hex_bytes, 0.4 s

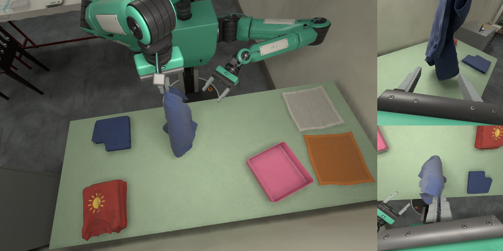R -100 410 306, -9 100 -3, -95 -9 -31, 4. L 65 655 446, -66 34 -67, -71 0 70, 79. Base. Camera 947, -6 91 40, 100 6 0

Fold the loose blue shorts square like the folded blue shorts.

800800800800800800F068097399915F080D8AE290800800800
